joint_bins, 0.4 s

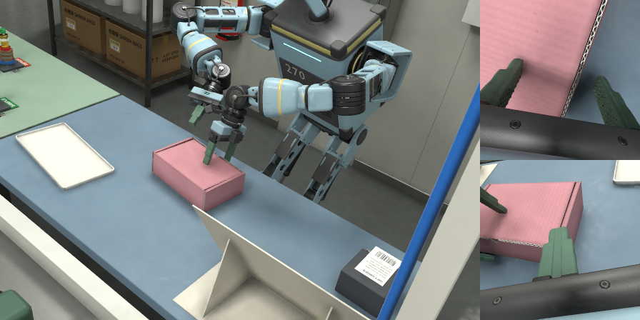R joints 118 36 -110 120 8 -58 96, 578 -63 121, 84 36 -41, 39 -92 -1, 0. L joints 126 21 -110 89 79 -68 -16, 602 91 72, 33 2 -94, -94 -4 -33, 84. Torso joints 399. Base. Camera 1489 985 933, -62 -56 -56, -72 68 12

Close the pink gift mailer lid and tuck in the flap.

132 131 130 137 133 123 126 35 135 132 129 140 119 126 138 189 128 128 128 128
